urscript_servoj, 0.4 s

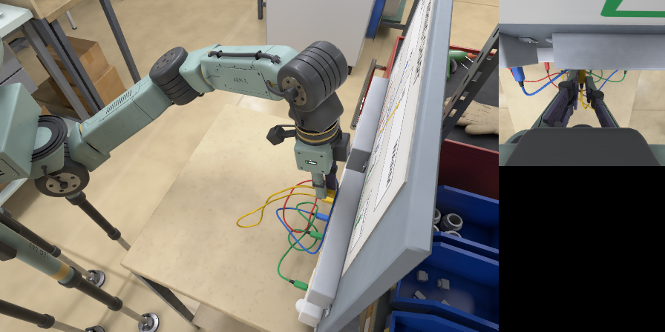R joints -11 114 72 67 -102 -104 -24, 764 -272 213, 16 -12 -98, -61 -79 -1, 11. Torso joints 618. Base. Camera 569 -545 716, 12 58 -81, 96 -26 -4
servoj([-0.1977, 1.9950, 1.2611, 1.1723, -1.7786, -1.8184, -0.4183])
rq_move(231)
set_torso([0.618])
set_base([0.000, 0.000, 0.0000])

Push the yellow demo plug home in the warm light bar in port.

servoj([-0.1976, 1.9920, 1.2599, 1.1716, -1.7771, -1.8149, -0.4184])
rq_move(200)
set_base([0.000, 0.000, 0.0001])
